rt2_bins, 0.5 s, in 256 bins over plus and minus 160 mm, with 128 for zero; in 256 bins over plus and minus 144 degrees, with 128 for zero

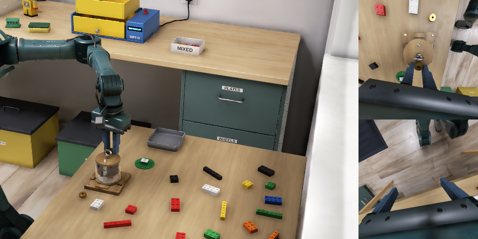R 341 -239 165, 0 0 -100, 0 100 0, 110. L 528 187 107, 0 0 -100, -100 4 0, 21. Base. Camera 1274 -1007 946, -36 81 -46, 90 43 5

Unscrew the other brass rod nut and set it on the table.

0 128 128 128 128 128 128 0 125 126 128 128 128 178 255 128 128 128
